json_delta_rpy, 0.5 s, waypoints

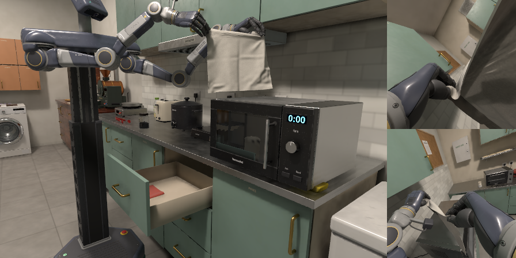R 526 391 1495, 19 83 -52, 98 -10 19, 0, tips 13 43 125, 22 50 126, 4 51 127, -13 47 121, -27 49 109. L 667 587 1475, 76 29 -58, -62 3 -79, 0, tips 12 -44 124, 22 -50 126, 3 -52 127, -13 -47 122, -28 -49 109. Camera 1411 -347 1271, -78 59 -19, 60 80 0

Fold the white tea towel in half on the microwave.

{"right": {"position": {"x": -11.6, "y": 29.7, "z": -9.9}, "rotation": {"roll": 2.7, "pitch": 1.9, "yaw": 1.7}, "thumb": {"thumb_x": 4.5, "thumb_y": 22.2, "thumb_z": -9.6}, "index": {"index_x": -2.2, "index_y": -11.8, "index_z": -4.8}, "middle": {"middle_x": 0.6, "middle_y": -8.3, "middle_z": -4.2}, "ring": {"ring_x": 0.1, "ring_y": 0.7, "ring_z": 0.8}, "little": {"little_x": 0.1, "little_y": 0.0, "little_z": 0.0}}, "left": {"position": {"x": -12.6, "y": 34.3, "z": -8.1}, "rotation": {"roll": 11.0, "pitch": 2.9, "yaw": 6.0}, "thumb": {"thumb_x": 5.9, "thumb_y": -19.3, "thumb_z": -7.9}, "index": {"index_x": -2.0, "index_y": 13.1, "index_z": -5.6}, "middle": {"middle_x": 1.4, "middle_y": 9.1, "middle_z": -4.6}, "ring": {"ring_x": 0.0, "ring_y": -0.4, "ring_z": 0.0}, "little": {"little_x": 0.1, "little_y": -0.5, "little_z": 0.5}}}
